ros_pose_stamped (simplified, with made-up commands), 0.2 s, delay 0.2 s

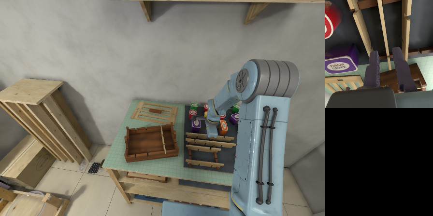R 530 9 112, 0 0 -100, -100 -3 0, 20. Camera 22 195 740, 73 10 -68, 13 -99 0
pose: {position: {x: 0.5299, y: 0.0085, z: 0.1124}, orientation: {x: -0.718, y: 0.696, z: 0.001, w: 0.001}}
gripper: {position: 0.0200}

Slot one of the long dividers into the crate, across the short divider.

pose: {position: {x: 0.5305, y: 0.0053, z: 0.1034}, orientation: {x: -0.709, y: 0.705, z: 0.001, w: 0.001}}
